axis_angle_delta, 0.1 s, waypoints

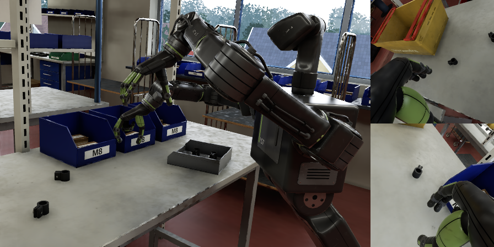R 493 -323 136, 5 15 -99, 100 -8 4, 50, tips 15 14 124, 24 79 125, 6 79 125, -10 40 66, -21 39 60. L 452 -13 345, 0 0 -100, -100 0 0, 96, tips 15 12 123, 21 -106 124, 4 -106 125, -13 -107 122, -28 -104 102. Camera 506 919 528, -16 -95 -25, -99 15 8

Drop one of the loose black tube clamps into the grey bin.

right position: 9.3 10.8 -2.0; rotation: 0.64 -0.56 -0.52 0.7; gripper: 5.0; thumb: 0.0 0.0 0.0; index: 0.0 0.0 0.0; middle: 0.0 0.0 0.0; ring: 0.0 0.0 0.0; little: 0.0 0.0 0.0
left position: 0.0 0.0 0.0; rotation: -0.81 -0.54 -0.22 0.1
